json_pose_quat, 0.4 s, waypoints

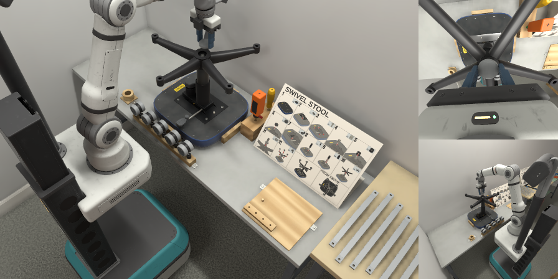R 566 32 1072, -1 -1 -100, 2 -100 1, 46. Base. Camera -239 -814 1965, 43 44 -79, 72 -70 0
{"arm": {"position": [0.566, 0.032, 1.072], "rotation": [0.003, 1.000, 0.008, -0.003], "gripper": 0.046}, "base": [0.000, 0.000, 0.000]}

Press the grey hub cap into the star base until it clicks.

{"arm": {"position": [0.565, 0.032, 1.065], "rotation": [0.002, 1.000, 0.008, -0.002], "gripper": 0.037}}
